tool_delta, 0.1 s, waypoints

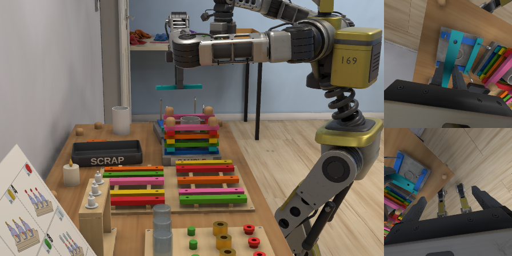R 109 266 1834, 0 100 0, 50 0 87, 110. L -41 346 1723, 1 100 -1, 21 -1 -98, 21. Base. Camera 509, 0 28 96, 100 -1 0

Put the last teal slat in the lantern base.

R500500500 L500482521501500504479 B500500500
